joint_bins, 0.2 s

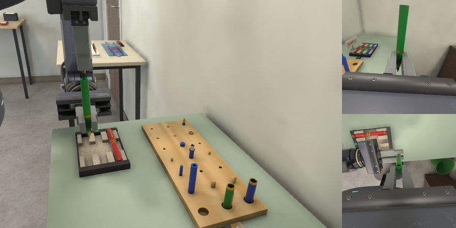R joints -5 9 9 113 -23 64 25, 371 -194 255, 0 0 -100, -1 -100 0, 12. L joints -15 73 5 106 106 65 -1, 370 -197 136, 0 -100 0, -100 0 0, 10. Torso joints 543. Base. Camera 347 -657 374, 35 83 -43, 93 -36 6

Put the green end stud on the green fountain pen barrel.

128 128 128 131 127 125 129 1 128 128 128 128 128 128 128 0 128 128 128 128
